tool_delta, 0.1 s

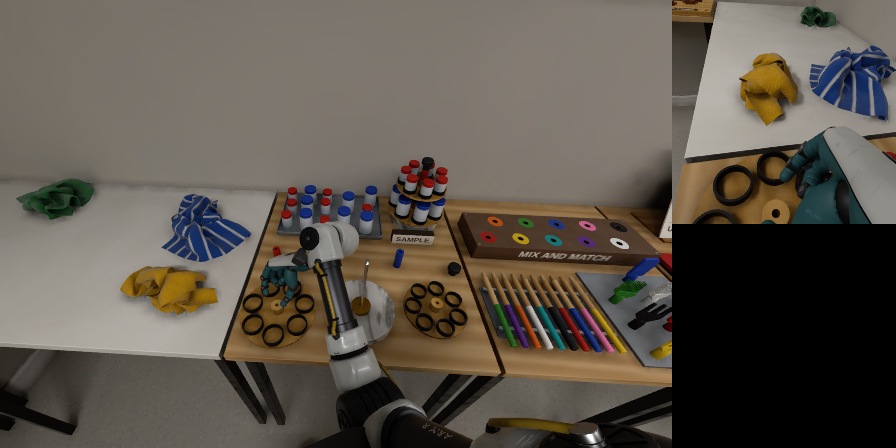R -136 577 366, -27 87 -42, -84 0 55, 25, tips 15 19 124, 15 74 125, 6 44 75, -10 40 66, -22 40 59. Base. Head -20 39. Camera 642, 1 68 73, 100 -2 0

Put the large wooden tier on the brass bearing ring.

R494500511504500493499t500500500i500500500m500500500r500500500l500500499 B500500500
